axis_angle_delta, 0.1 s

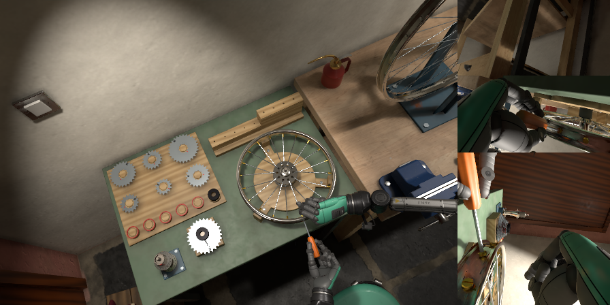R 554 -23 147, 83 36 -42, -25 92 31, 0, tips 21 44 80, 18 46 124, 6 44 75, -10 40 66, -23 39 60. L 441 6 58, 94 -28 20, 6 72 69, 11, tips 16 -32 124, 24 -58 125, 7 -58 125, -10 -43 56, -22 -41 51. Base. Camera 387 207 1181, 39 -13 -91, -54 -83 -11

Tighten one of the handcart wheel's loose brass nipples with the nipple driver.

right position: 0.0 0.0 0.0; thumb: 0.0 0.0 0.0; index: 0.0 0.1 0.0; middle: 0.0 0.0 0.0; ring: 0.0 0.0 0.1; little: 0.0 0.0 0.0
left position: 0.0 0.0 -0.1; rotation: 0.94 -0.27 0.21 23.8; gripper: 0.0; thumb: 0.1 -2.0 -0.6; index: -0.3 1.1 -0.5; middle: -0.1 1.0 -0.5; ring: 0.0 0.0 0.0; little: 0.0 0.0 0.0
base: 0.0 0.0 0.0
